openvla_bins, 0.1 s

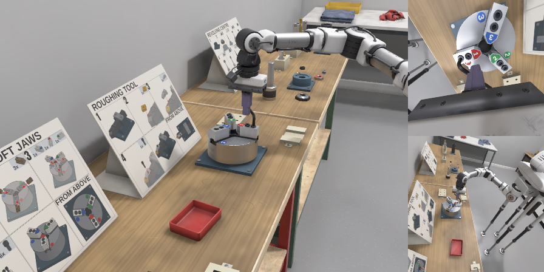R 135 -80 1372, 0 90 43, -89 -19 41, 0. Base. Camera 688, -1 -90 -43

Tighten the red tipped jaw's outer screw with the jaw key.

144 131 121 128 121 126 0 128 128 128
